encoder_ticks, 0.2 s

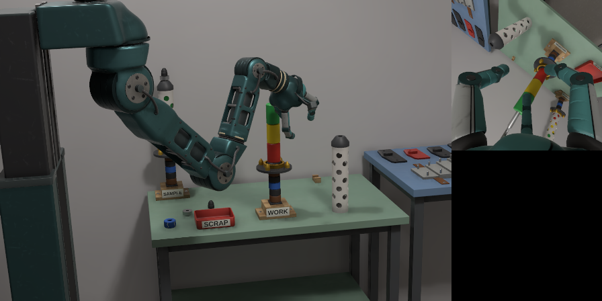R joints -37 39 115 -13 -90 -139, 523 350 302, 29 52 -80, -95 7 -30, 70, tips 0 -43 152, 38 22 152, -37 22 152. Torso joints 572. Base. Camera 130 -1428 721, 11 96 -26, 99 -12 -4
1625,2495,3359,1904,1022,466,70,0,-43,152,38,22,152,-37,22,152,572,0,0,2048

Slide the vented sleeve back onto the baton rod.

1646,2507,3234,1891,1141,504,70,0,-43,152,37,21,153,-38,21,152,572,0,0,2048
